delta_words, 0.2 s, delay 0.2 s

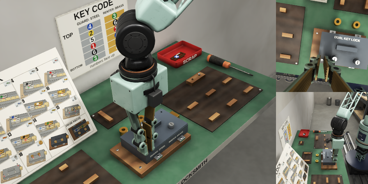R -31 670 672, 0 100 0, 72 0 70, 13. Base. Camera 750, -5 59 81, 100 8 0

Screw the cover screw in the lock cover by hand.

R right 10 tipaway 0 B500500501
